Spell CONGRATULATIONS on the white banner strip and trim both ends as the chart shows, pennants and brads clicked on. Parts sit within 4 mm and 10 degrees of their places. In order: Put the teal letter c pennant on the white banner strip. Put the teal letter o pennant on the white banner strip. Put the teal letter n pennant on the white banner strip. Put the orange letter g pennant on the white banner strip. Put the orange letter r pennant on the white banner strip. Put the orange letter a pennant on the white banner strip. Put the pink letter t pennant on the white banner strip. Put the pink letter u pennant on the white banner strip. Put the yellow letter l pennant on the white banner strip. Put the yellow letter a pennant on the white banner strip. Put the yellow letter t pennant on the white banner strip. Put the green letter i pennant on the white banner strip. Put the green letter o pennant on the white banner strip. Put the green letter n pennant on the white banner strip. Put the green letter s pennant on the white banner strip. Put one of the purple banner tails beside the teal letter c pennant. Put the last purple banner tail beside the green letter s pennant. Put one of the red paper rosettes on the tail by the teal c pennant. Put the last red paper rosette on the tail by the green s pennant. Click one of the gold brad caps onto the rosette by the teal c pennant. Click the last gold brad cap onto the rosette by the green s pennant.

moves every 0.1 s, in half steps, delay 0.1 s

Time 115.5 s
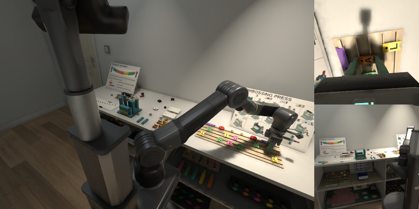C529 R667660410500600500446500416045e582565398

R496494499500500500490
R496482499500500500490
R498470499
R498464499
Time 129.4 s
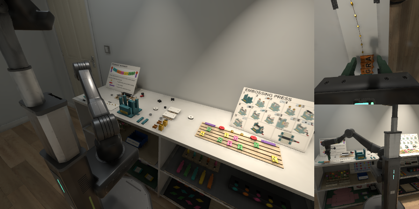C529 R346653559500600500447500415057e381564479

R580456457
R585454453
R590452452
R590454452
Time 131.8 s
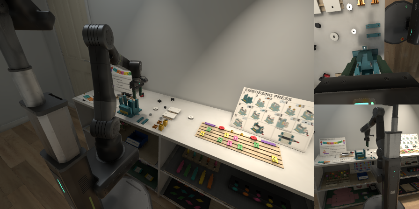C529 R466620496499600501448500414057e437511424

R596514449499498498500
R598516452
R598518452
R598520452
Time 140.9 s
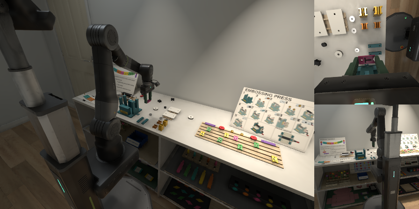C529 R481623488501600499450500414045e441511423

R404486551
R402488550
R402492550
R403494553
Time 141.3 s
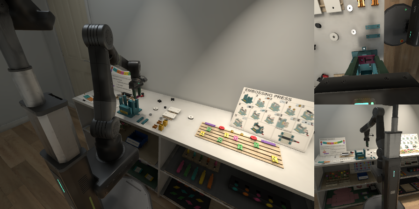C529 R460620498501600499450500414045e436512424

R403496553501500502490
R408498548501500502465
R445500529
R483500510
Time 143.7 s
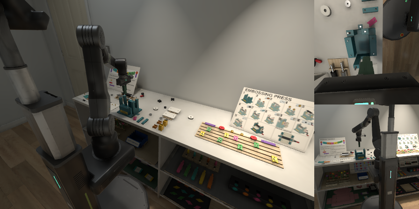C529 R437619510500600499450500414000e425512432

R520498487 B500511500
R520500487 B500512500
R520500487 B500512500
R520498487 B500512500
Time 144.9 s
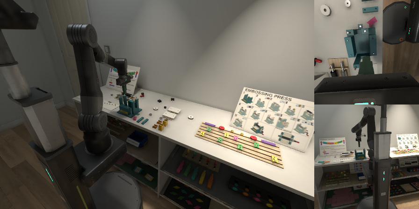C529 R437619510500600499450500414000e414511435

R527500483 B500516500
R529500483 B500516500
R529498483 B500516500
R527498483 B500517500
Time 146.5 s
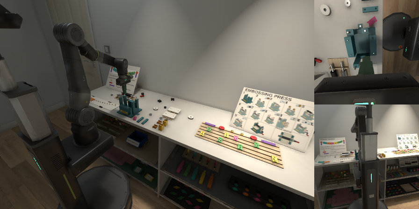C529 R436619511500600499450500414000e393511446

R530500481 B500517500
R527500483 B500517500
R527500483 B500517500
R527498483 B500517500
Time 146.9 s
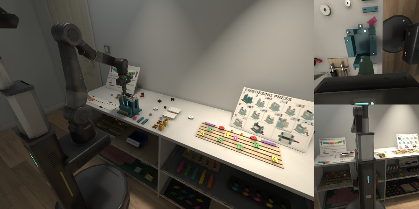C529 R436619510500600499450500414000e388511450

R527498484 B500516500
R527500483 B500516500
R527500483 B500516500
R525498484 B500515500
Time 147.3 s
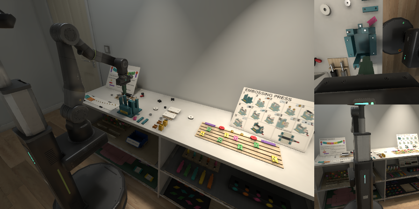C529 R436619510500600499450500414000e383511453

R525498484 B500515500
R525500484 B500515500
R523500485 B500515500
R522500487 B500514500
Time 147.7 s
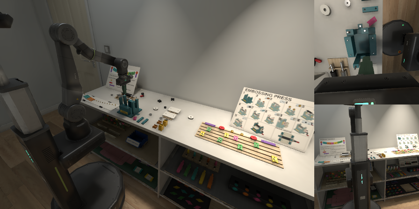C529 R436619510500600499450500414000e379511457

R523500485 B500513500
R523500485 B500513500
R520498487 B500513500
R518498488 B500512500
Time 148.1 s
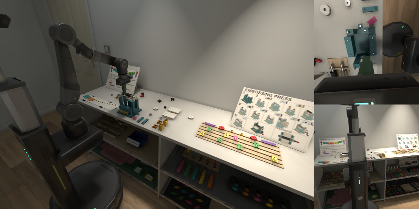C529 R436619510500600500450500414000e376511461

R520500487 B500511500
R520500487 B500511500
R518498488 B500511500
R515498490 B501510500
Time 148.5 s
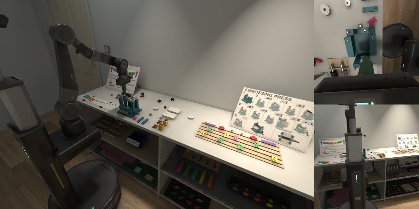C529 R436619510500600499450500414000e373512464

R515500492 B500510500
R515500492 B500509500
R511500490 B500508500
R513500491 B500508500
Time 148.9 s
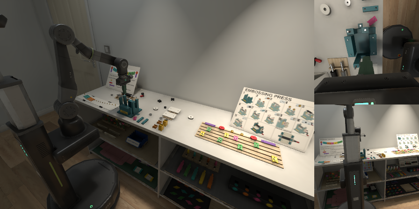C529 R436619511500600499450500414000e371512466

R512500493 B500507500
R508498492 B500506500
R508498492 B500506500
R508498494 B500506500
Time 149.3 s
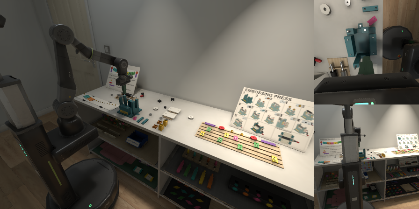C529 R436619511500600499450500414000e369512468

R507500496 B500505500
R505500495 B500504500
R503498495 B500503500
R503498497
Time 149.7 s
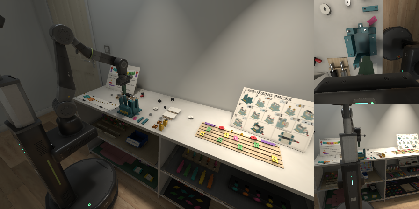C529 R436619511500600499450500414000e368512469

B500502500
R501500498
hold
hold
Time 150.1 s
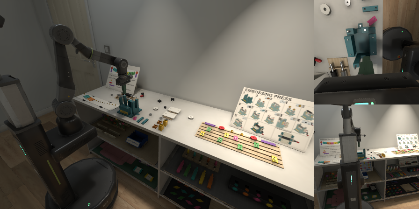C529 R436619511500600499450500414000e368512470

R512498487499490498531
R522498473498478493500
R527498468497470489500
R527496470495468486500
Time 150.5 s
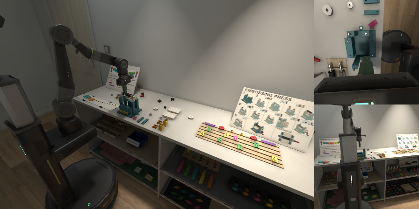C529 R438619508503600499457500410000e368512469

R524496473495466486500
R521498475495466486500
R521498477497466487500
R520496479497466487500
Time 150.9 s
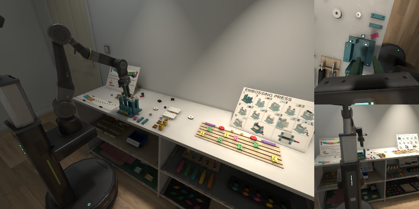C529 R444619502513599498481500402031e367512467

R518498478500468485500
R518498480500468485500
R516498479500466485500
R518496480502466486500
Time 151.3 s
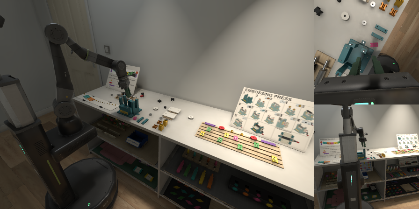C529 R448618497523597501506500400031e365511464

R516496479504468486500
R515498481504468486500
R515500483504466486500
R515500483506466487500
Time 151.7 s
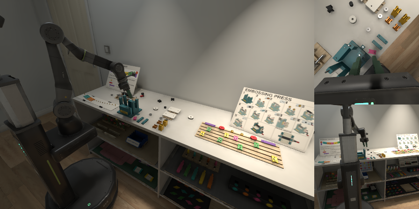C529 R452618493531594511531500405031e362510461

R513502481506468487500
R513504481505468489500
R513508483507466489500
R513510483509466490500
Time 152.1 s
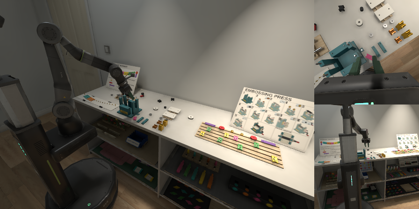C529 R455619489536591523554500416031e362510459

R510514484509466490500
R509518488509466490500
R507522489509466490500
R506522491509466490500
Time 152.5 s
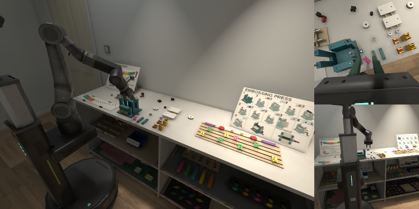C529 R458622486534586539574501432031e367511458

R503524495510466492500
R501526496512466493500
R499528498512466493500
R496530499512466495500
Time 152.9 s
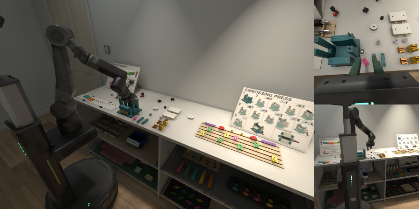C529 R459627484528580553588500453031e377513456

R495534503512466495500
R495534503514466495500
R493538502513466497500
R495542503513466497500
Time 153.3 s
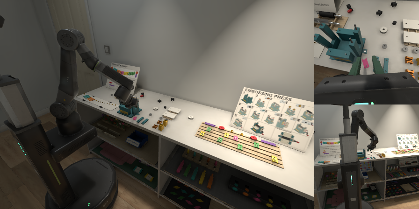C529 R459635485515573567597500477031e392518454

R495556505511472499500
R493566504506482500500
R492562506504490501500
R495550505
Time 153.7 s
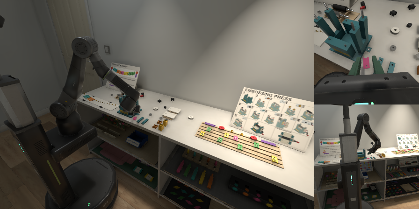C529 R458647485502567574600500498031e408527452

R498528501
hold
hold
R496508499
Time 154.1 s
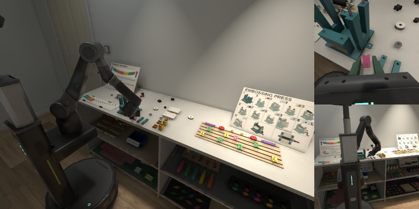C529 R458654486500567574600501499031e414531452

R494516500499502498500
R495522503
R496524507500500500500
R498522508
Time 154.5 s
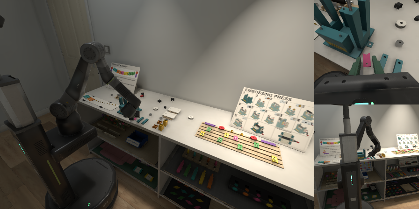C529 R457657486501567574600499499031e416532452

R498514506
R497508503
R498504501
R498502499
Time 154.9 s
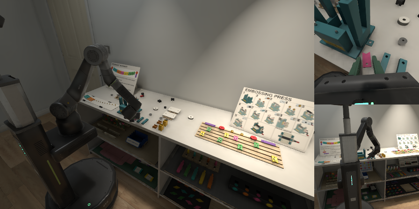C529 R457661487501567574600500499031e419535452

hold
R500500500500500500469
hold
hold
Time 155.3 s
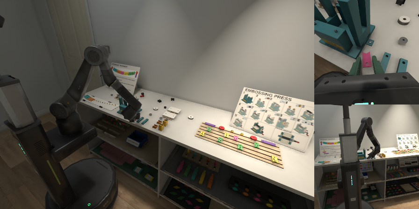C529 R457661487501567574600500499031e419535452

hold
R498498501
R498494501
R498486499
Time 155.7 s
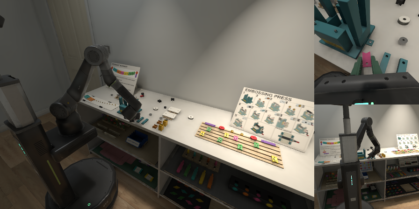C529 R457661487501567574600500499024e419535452

R499474498
R497466495
R498464493
R498466493
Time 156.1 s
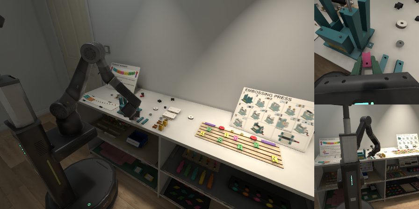C529 R457655487501567574600500499024e416532452

R499478496
R498492499
hold
hold
hold
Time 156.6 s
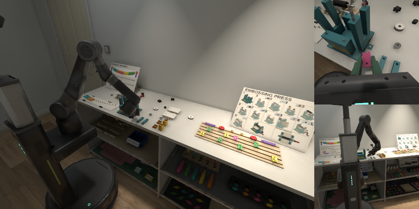C529 R457652486501567574600500499024e412529452

hold
R498500501
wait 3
R505478503
R513456506
R520432510
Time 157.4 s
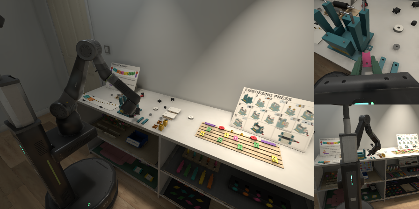C529 R458649486501567574600500499024e411528452

R526416511498498499500
R529408514492494498500
R526406517486490498500
R520406526480486499500
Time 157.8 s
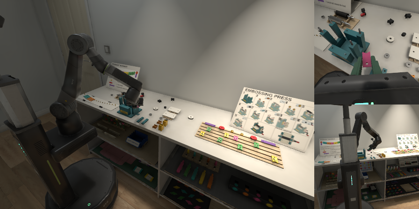C529 R464631489499570571600499502024e401522454

R513410537475484500500
R500420554474482497500
R486434567474480497500
R470452575472480495500
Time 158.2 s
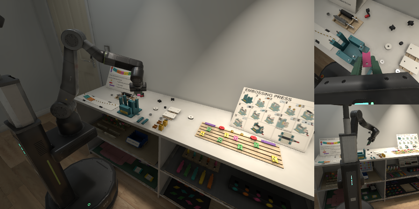C529 R466612498492582556599500515024e390517460

R460468578471480492500
R454484577471478492500
R454494572473478493500
R452500570473480491500
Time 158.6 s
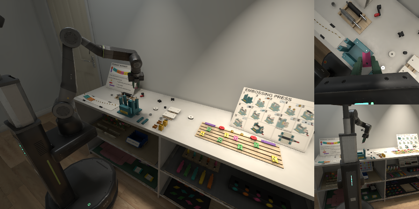C529 R457606515489593535595500530024e382515468

R451500566474480489500
R450502563474480489500
R450506561475480487500
R451508559475478487500
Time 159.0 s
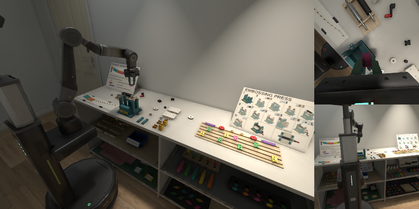C529 R447607529493599514590500545024e377515476

R450508557475478485500
R448510554476480483500
R447512552476480483500
R447514550476480483500
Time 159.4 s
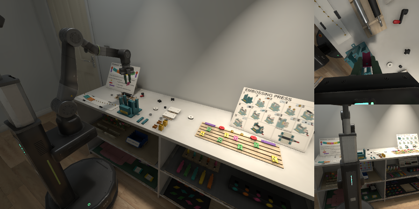C529 R436609542505600494581500558024e373517484

R445514549478480482500
R444516547479480480500
R444518545480480480500
R443520543481478478500
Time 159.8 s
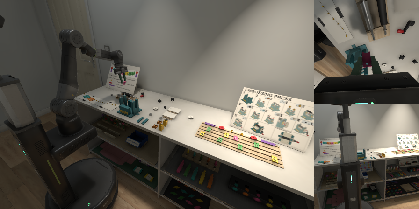C529 R424613553521595479571500570024e367519494

R442520540481478478500
R439522542481480478500
R439524542481480476500
R439524544484480475500
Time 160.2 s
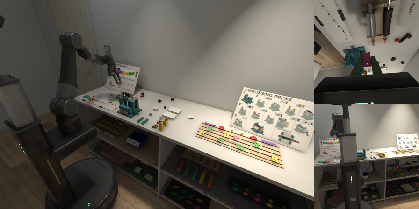C529 R412618563541586470559500581024e360523504

R437524543486480475500
R436526545486480475500
R436530547486478474500
R433536548488478474500
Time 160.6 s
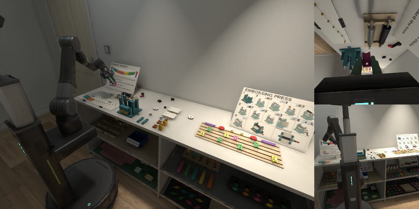C529 R398623573561572469546500589024e351529515

R431540550488480474500
R431544550490482475500
R433550548492482477500
R434554544493484480500
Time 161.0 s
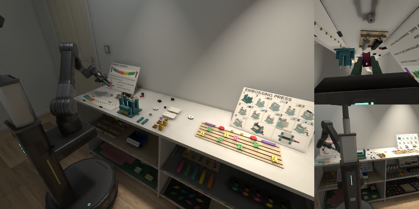C529 R382633585579556473532500595024e338541528

R436556545496486482500
R441558544499490487500
R444560539500496494500
R454550531
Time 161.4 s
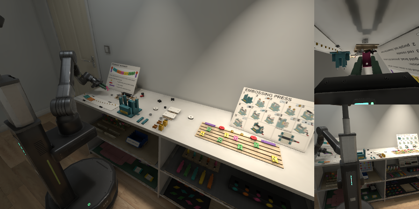C529 R368646595587545479523500597024e327556539

R470536521
R485518508
hold
R501498498
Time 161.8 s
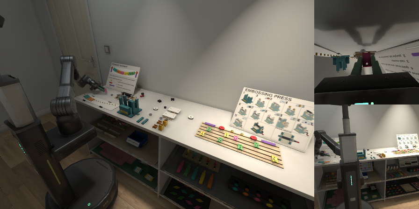C529 R362653599587545479523500597024e321566543

hold
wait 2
R503498497
R503498495
hold
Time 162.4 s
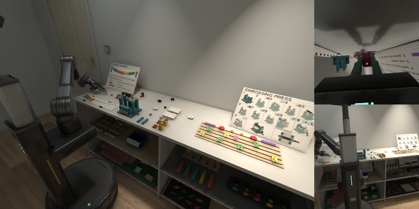C529 R363653599587545479523500597024e322566543

hold
hold
R501504498
R501510498
R501514498
